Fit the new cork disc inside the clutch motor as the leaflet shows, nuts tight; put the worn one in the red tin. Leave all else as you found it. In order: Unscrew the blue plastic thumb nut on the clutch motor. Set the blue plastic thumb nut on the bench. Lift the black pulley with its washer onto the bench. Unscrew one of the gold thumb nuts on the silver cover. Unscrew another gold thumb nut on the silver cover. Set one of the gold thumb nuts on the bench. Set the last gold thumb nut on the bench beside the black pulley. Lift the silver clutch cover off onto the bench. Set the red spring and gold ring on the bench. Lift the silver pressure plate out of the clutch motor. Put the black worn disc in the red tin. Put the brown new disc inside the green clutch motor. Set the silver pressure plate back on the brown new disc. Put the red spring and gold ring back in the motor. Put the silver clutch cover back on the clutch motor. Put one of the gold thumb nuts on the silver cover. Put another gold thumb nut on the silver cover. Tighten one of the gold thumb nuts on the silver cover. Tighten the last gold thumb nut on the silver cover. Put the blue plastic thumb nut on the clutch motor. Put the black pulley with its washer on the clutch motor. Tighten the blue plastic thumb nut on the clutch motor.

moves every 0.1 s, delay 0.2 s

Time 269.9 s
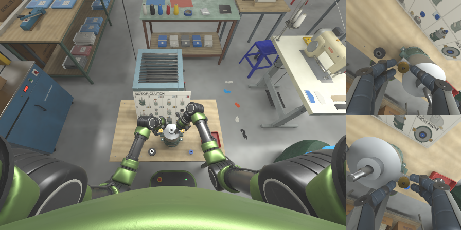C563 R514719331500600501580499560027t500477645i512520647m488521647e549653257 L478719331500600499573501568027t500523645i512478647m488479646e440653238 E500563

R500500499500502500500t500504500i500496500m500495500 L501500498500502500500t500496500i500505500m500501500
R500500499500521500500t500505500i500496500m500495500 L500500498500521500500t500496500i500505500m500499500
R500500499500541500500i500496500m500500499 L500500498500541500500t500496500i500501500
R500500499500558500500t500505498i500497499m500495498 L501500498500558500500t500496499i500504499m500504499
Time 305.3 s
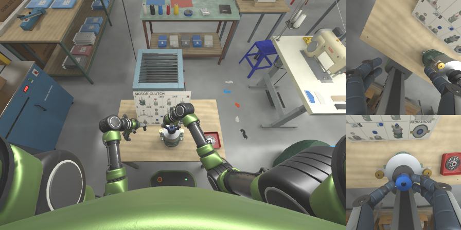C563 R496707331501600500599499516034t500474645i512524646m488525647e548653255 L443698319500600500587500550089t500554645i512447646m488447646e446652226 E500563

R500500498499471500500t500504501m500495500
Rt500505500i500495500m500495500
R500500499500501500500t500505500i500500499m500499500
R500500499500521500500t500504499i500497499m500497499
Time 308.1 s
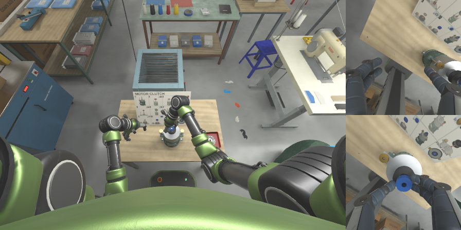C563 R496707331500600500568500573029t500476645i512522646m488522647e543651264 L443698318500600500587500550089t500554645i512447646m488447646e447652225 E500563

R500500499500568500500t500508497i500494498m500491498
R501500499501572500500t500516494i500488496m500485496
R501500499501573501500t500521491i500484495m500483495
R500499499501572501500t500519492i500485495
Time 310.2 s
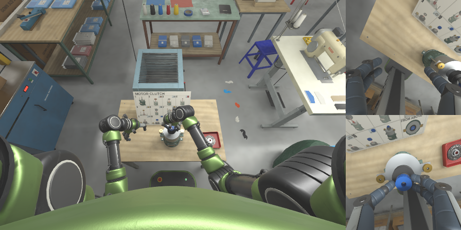C563 R496707331501600500600499495033t500474645i512524646m488524647e549653252 L443698319500600500587500550089t500554645i512447646m488447646e446652226 E500563

R500500499499449501500t500504500i500496500m500495500
R500500499499471500500t500504500i500496500m500495500
Rt500504500i500496500m500495500
R501500499500501500500t500504500i500496500m500495500
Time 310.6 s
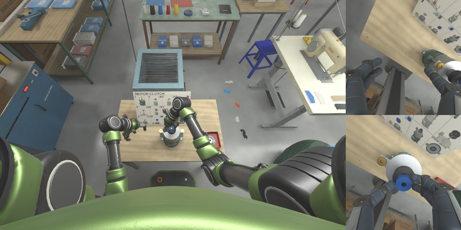C563 R496707331500600501575500567032t500474645i512524646m488524647e544651263 L443698318500600500587500550089t500554645i512447646m488447646e446652226 E500563

R501500499500521500500t500504500i500496500m500500499
R500500499500543500500i500498500m500497499
R500500499500561500500t500511496i500493497m500491497
R500500499500569500500t500518492i500487495m500484495
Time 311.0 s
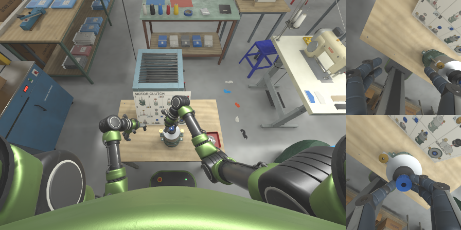C563 R496707331500600500572500569027t500477646i512521647m488521647e544651264 L443698318500600500587500550089t500554645i512447646m488447646e446652225 E500563

R501500499501572500500t500520491i500484494m500483494
R501500499501572500500m500483494
R501499499501571501500i500484495
R501499499501568501500t500517493i500486495m500485495
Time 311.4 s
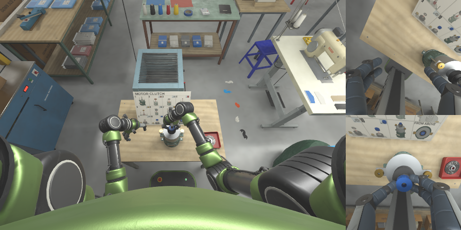C563 R496707331501600499600499504023t500479644i512520646m488520646e548653253 L443698318500600500587500550089t500554645i512447646m488447646e446652226 E500563

R500499499502552501500t500508497i500494498m500493498
R500499499502529501500t500501500i500501500m500501500
R499499499501496500500t500499500i500502500m500502500
R500498499501466500500t500498500i500503500m500503500
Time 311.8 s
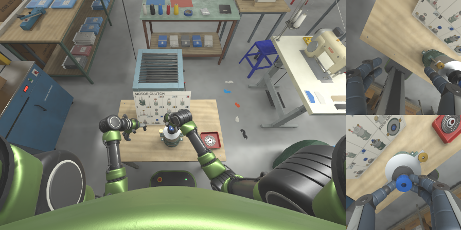C563 R496707331501600499574499433024t500479644i512520646m488519646e552654245 L443698319500600500587500550089t500554645i512447646m488447646e446652226 E500563

R500498499500444500500t500497500i500504500m500504500
R500498499500433500500t500497500
R499498499500429501500
R499498499500427501500
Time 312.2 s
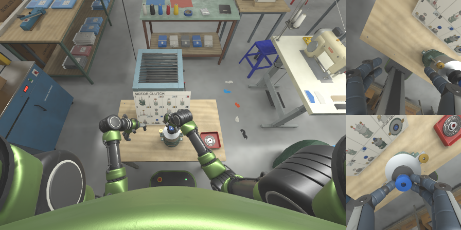C563 R496707331501600500587499451030t500476645i512523646m488523646e551654246 L443698319500600500587500550089t500554645i512447646m488447646e446652226 E500563

R500498499500427501500i500501500m500502500
R500499499500428501500t500499501m500499500
R500500499499443501500t500503501i500496501m500495500
R500500499499465500500m500495500
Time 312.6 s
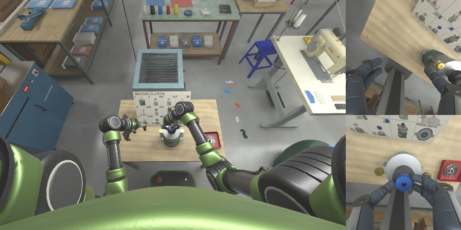C563 R496707331501600500595499530034t500474645i512525646m488525647e547652257 L443698319500600500587500550089t500554645i512447646m488447646e446652226 E500563

Rt500505500i500495500m500495500
R501500499t500506500i500494500m500499500
R501500499500514500500t500506500i500494500m500501500
R500500499500537500500t500505499i500496499m500496499
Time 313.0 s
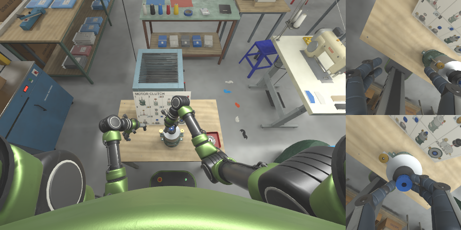C563 R496707330500600500569500573028t500477646i512522647m488522647e543651264 L444698318500600500587500550089t500554645i512447646m488447646e447652225 E500563

R500501499500557500500t500512495i500491496m500489496
R500500499500568500500t500519492i500485494m500483495
R501500500501572501500t500520491i500483494m500483494
R501499500501573501500t500520491i500483494m500483494
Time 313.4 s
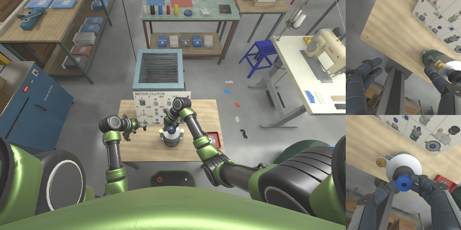C563 R496707331501600500588499548025t500479646i512521647m488521646e546652260 L443698318500600500587500550089t500554645i512447646m488447646e447652226 E500563

R501499499501572501500
R501499499501569501500
R500499500502558501500
R500499500502537501500
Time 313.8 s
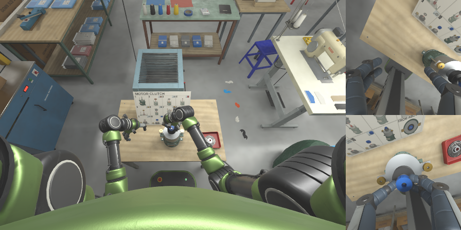C563 R496707331501600499595499469023t500480645i512520646m488519646e550653249 L443698319500600500587500550089t500554645i512447646m488447646e447652226 E500563

hold
Rt500518493i500485495m500485495
Rt500517493i500486495m500486495
Rt500514495i500488496m500488497
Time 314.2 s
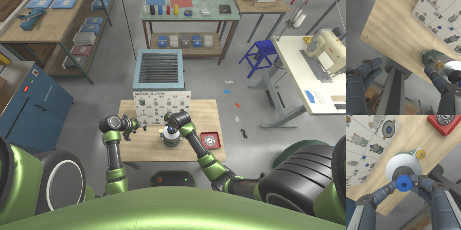C563 R496707331500600500568500426023t500480645i512520646m488519646e552654244 L443698319500600500587500550089t500554645i512447646m488447646e446652226 E500563

Rt500511496i500491497m500491497
R500499499t500504499i500496499m500496499
R500499499500497500500t500499500i500501500m500500499
R500498498500479500500t500498500i500501500m500501500
R500498498500458500500t500497500i500502500m500503500
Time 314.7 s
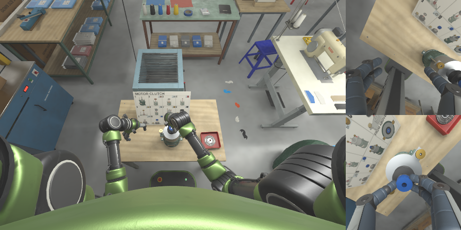C563 R496707331500600500567500426025t500479645i512521647m488521646e552654244 L443698319500600500587500550089t500554645i512447646m488447646e446652226 E500563

R501498498500441500500t500496500i500503500m500504500
R500498499500432501500t500495500i500505500m500506500
R500498499500429501500t500495500m500504500
R499498499500427501500t500498500
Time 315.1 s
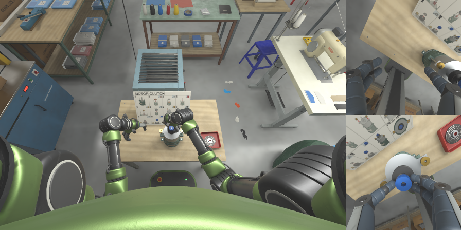C563 R496707331501600500593499463032t500474645i512524647m488524646e551654247 L443698319500600500587500550089t500554645i512447646m488447646e446652226 E500563

R500499499500427501500
R500499499500429501500t500502500i500497500m500498500
R500500499499447500500t500505500i500494500m500496500
R500500499499470500500m500496500
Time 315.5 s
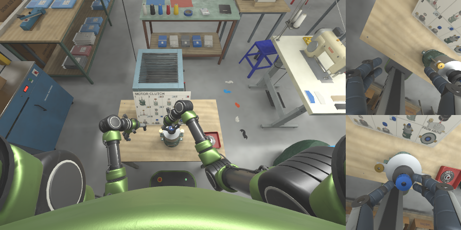C563 R496707331501600501590499544038t500471645i512527647m488527646e547652257 L443698319500600500587500550089t500554645i512447646m488447646e446652226 E500563

Rt500505500i500494500m500496500
R501500499500499500500t500504500i500494500m500496500
R501500499500518500500t500504500i500497499m500496500
R501500499500541500500t500502500i500497499m500499500
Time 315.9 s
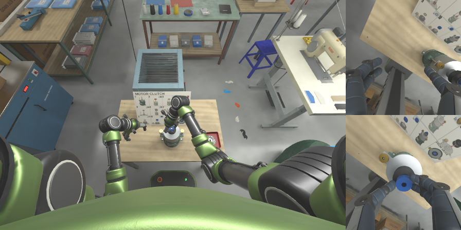C563 R496707330500600500569500573028t500477645i512521647m488523646e543651264 L444698318500600500587500550089t500554645i512447646m488447646e447652225 E500563

R500500499500560500500t500510497i500491497m500493498
R500500499500569500500t500518493i500486495m500488496
R500500499501572500500t500521491i500483494m500485495
R501500499501573501500
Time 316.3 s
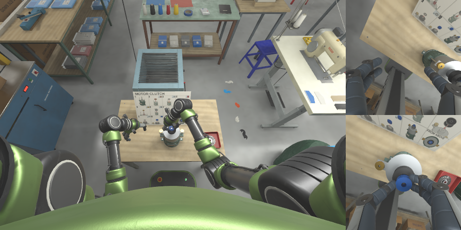C563 R496707331501600500593499536025t500479645i512520647m488521646e546652259 L443698318500600500587500550089t500554645i512447646m488447646e447652225 E500563

R501499499501571501500i500482494m500485495
R501499499501569501500i500483494m500486495
R500499499502554501500t500509497i500492498m500493498
R500499499t500501500i500501500m500501500
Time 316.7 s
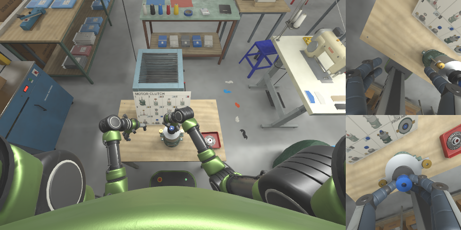C563 R496707331501600499590498456023t500479645i512519646m488520646e551653248 L444698319500600500587500550089t500554645i512447646m488447646e447652226 E500563

R500499499501499501500t500499500i500502500m500502500
R500498499500469500500t500498500i500503500m500503500
R500498498500446500500t500497500i500504500m500504500
R500498499501434500500t500496500i500506500m500505500
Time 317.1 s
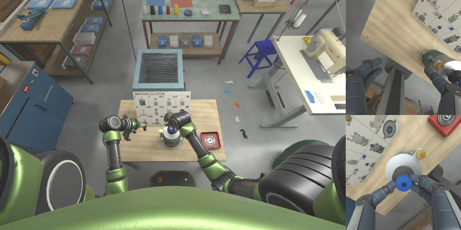C563 R496707331500600500573500431027t500477645i512521647m488522646e552654244 L443698319500600500587500550089t500554645i512447646m488447646e446652226 E500563

R499498499500429501500t500495500
R500498499500428501500
R500498499500428501500t500499500
R500499499500428501500
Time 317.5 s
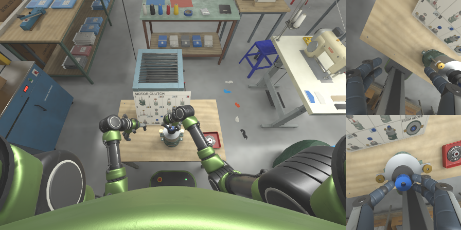C563 R496707331501600500600499497037t500472645i512526647m488526646e550653250 L443698319500600500587500550089t500554645i512447646m488447646e446652226 E500563

R500500499500440501500t500504500i500495500m500496500
R500500499499462500500t500504500
Rt500504500i500495500m500496500
Rt500504500i500495500m500496500
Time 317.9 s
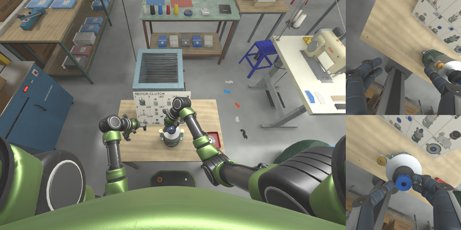C563 R496707331500600501574500567035t500473645i512525647m488525646e545651262 L443698318500600500587500550089t500554645i512447646m488447646e446652226 E500563

R501500499500512500500t500504500i500495500m500496500
R500500499500534500500t500504500i500498499m500496500
R500501499500555500500i500497499m500498500
R500500499500567500500t500511496i500491497m500493498
